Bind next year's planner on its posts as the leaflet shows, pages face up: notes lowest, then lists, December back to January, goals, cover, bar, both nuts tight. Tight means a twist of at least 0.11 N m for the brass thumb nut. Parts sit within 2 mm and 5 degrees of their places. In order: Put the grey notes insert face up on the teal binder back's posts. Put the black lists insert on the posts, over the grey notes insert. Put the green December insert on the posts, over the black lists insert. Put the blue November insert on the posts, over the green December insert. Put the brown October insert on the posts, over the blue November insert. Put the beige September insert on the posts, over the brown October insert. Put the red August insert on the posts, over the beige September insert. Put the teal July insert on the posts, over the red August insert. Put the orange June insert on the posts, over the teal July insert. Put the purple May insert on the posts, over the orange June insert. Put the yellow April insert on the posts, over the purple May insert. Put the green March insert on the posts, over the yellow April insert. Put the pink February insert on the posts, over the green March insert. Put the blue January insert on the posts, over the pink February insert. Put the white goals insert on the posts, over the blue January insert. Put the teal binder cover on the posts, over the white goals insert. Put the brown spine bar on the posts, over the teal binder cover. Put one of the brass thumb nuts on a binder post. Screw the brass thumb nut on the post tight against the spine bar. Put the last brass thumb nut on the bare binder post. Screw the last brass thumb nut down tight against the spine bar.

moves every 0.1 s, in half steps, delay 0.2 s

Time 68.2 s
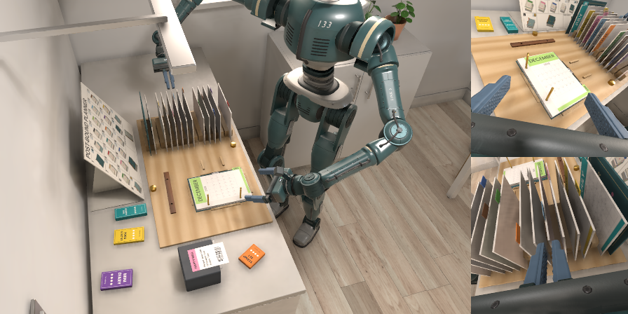C546 R444762600521561424404500473009e482683676 L525765473420546540541492591110e633715481

R509524471
R508522473
R507516479
R504508488
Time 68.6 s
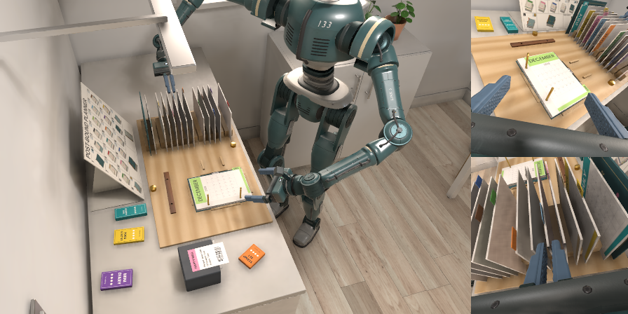C546 R445766595522561424404500473009e480686673 L525765473420546540541492591110e633715481

R502504496
hold
R500500500500500500491
hold
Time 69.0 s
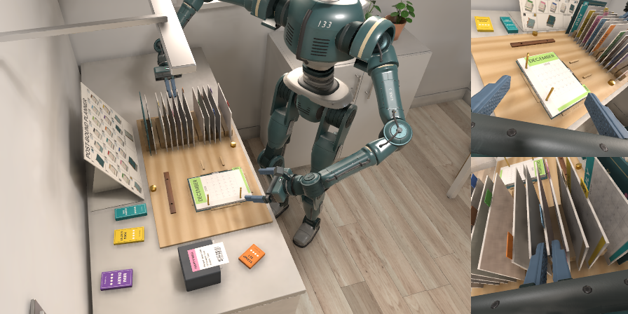C546 R446767593522561424404500473009e480687672 L525765473420546540541492591110e633715481

hold
hold
hold
hold
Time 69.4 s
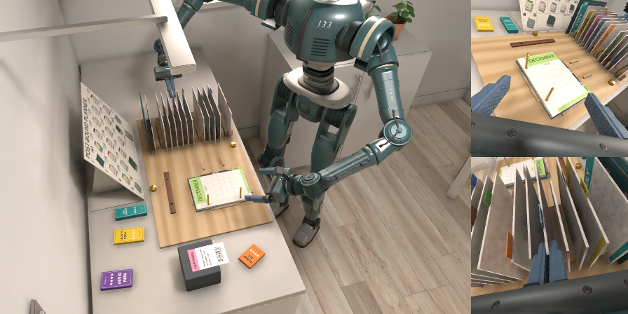C546 R446767593521561424404500473003e480687672 L525765473420546540541492591110e633715481

R500484496497500501500
R501464489494500499500
R504432480487500495500
R508408473481500494500
R510390469478500495500
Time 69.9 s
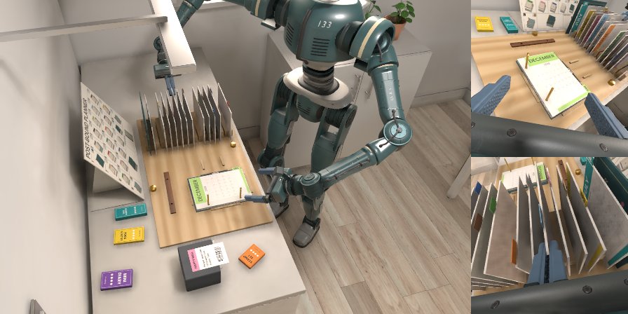C546 R446760591522558421404500473003e481684674 L525765473420546540541492591110e633715481

R509384466476500494500
R509384466476500494500
R510384465477500492500
R510386465477500492500
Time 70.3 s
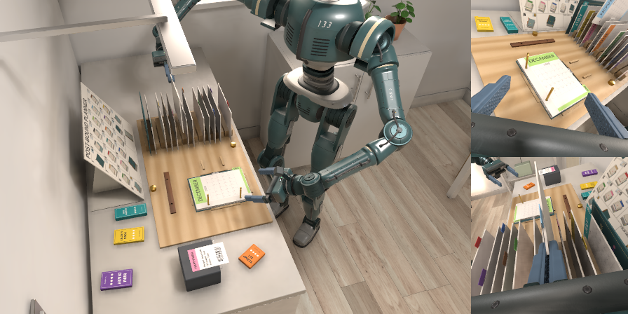C546 R448736584524544413404500473003e484679678 L525765473420546540541492591110e633715481

R509390462477500492500
R511400451479504489500
R513412439482508483500
R515430422486510476500
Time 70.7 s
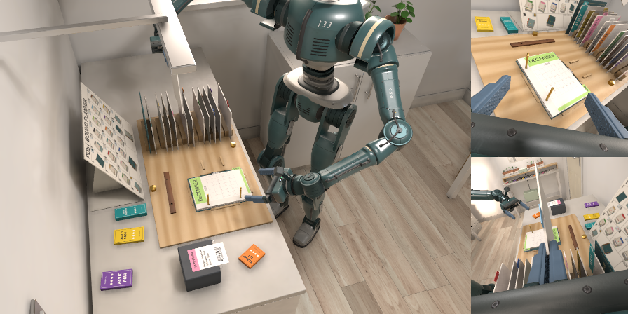C546 R450713576525528407403502474003e486676680 L525765473420546540541492591110e633715481

R516444411487512473500
R517456400489514469500
R516460395491516466500e466528454 Le500498500
R518462391492516464500e461526445
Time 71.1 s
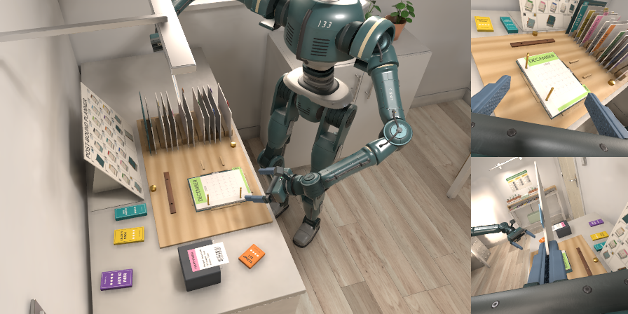C546 R454701558521515403403519482003e481681674 L525765473420546540541492591110e633715481

R518464391491518466500e463522439
R517468393491518466500
R517468393492518464500
R518472399492516464500
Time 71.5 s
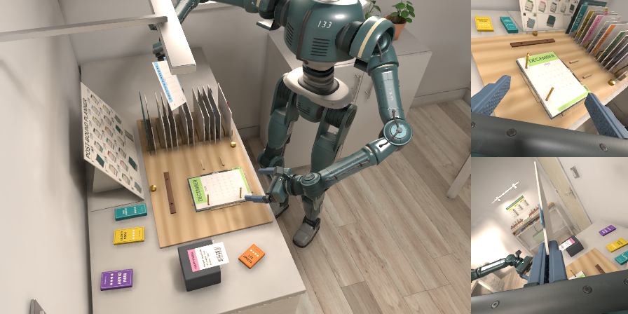C546 R458693535512505401410542491003e473686662 L525765473420546540541492591110e633715481

R521480407490516467500
R522492417492518468500
R527504426494518469500
R530514437493516471500
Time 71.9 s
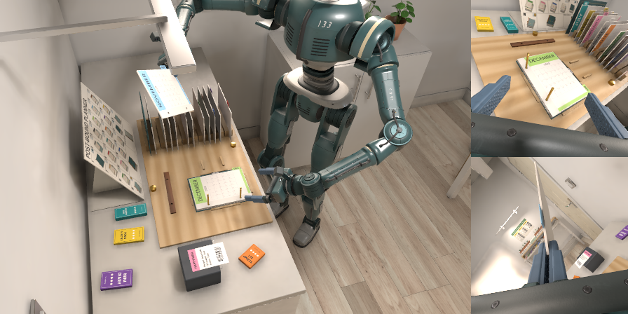C546 R462689515501498400422563499003e468690646 L525765473420546540541492591110e633715481

R533524447493516471500
R538534459494516474500
R541544470494516477500
R544556481494516477500
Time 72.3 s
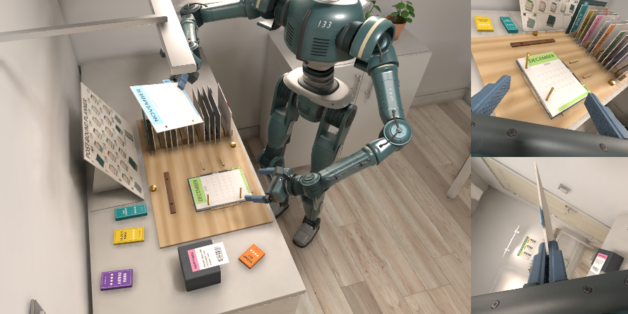C546 R469693504488495401437578504003e468702633 L525765473420546540541492591110e633715481

R547566489494516477500
R550576500495518479500
R553586508494518481500
R556592514494516481500
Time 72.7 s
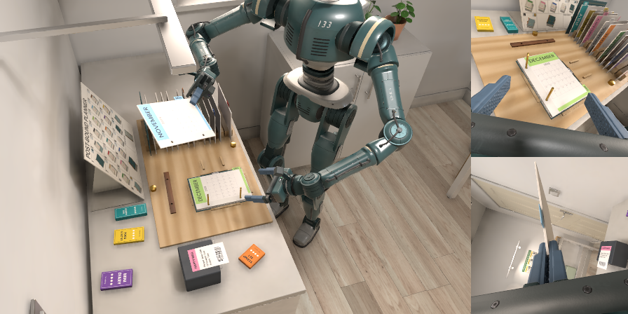C546 R479707501475495403452587508003e476720627 L525765473420546540541492591110e633715481

R557596517496516482500
R558596520496516482500
R558598520497516480500
R558596520497516480500
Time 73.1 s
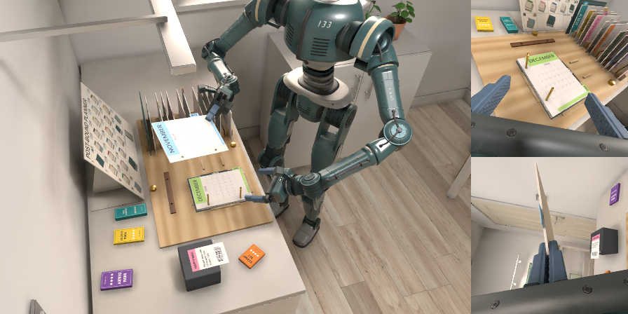C546 R490727505462497407466593511003e493739628 L525765473420546540541492591110e633715481

R558596520496516482500
R558598520496516482500
R558598520498516483500e580532507
R556598519498516483500e570522501
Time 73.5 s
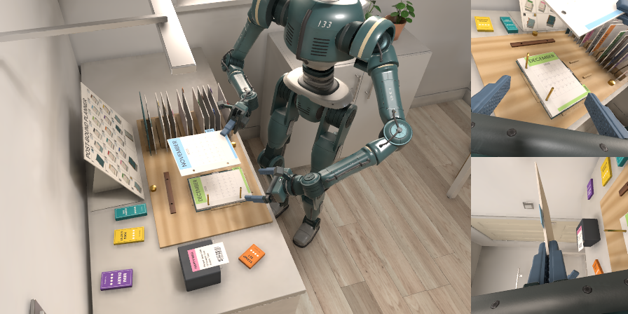C546 R502747509451501413481598511003e514751631 L525765473420546540541492591110e633715481

R552594517496514482500
R543584509497510485500
R529570502499508490500
R512552495
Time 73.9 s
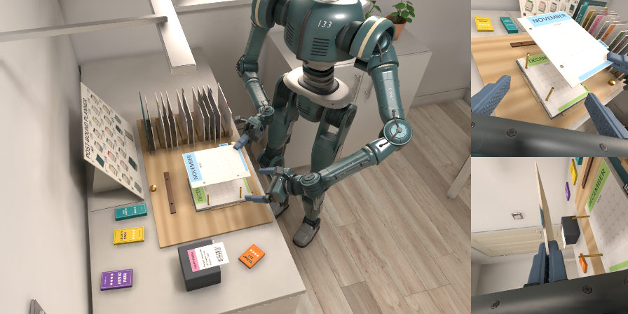C546 R513767512443505418495599511003e527755630 L525765473420546540541492591110e633715481

R502532492
R498514495
hold
R500500500
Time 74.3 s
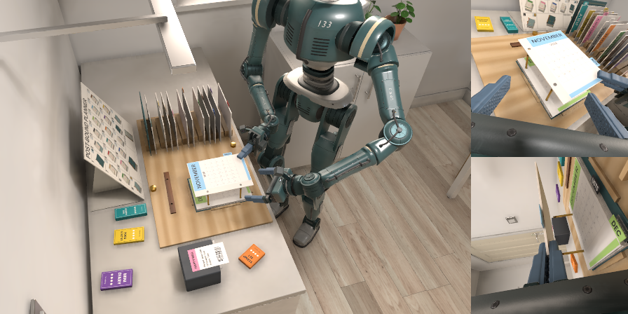C546 R514775511441507419497599511003e529756627 L525765473420546540541492591110e633715481

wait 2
R501500498
R502500496500502500500
R501504498
R500510500
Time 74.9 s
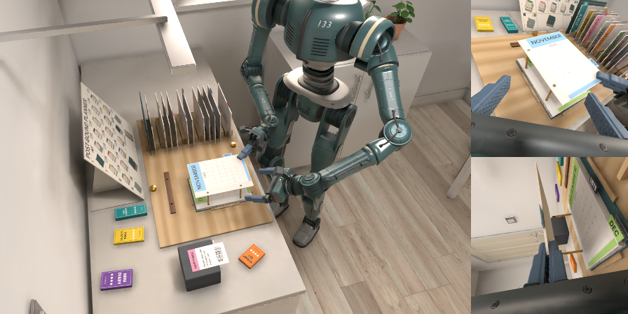C546 R515775511441507419497599511003e530756627 L525765473420546540541492591110e633715481

R500512500
R500510500
R500510500
R500512500
